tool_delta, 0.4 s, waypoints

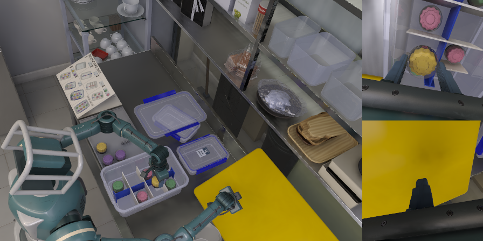R 404 1356 710, 45 76 46, -48 -22 85, 0. L 43 1372 798, 1 100 0, -49 0 87, 57. Base. Camera 1508, 9 76 65, 99 -11 0

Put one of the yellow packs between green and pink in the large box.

R500501500 L499501520501500500490 B500500500
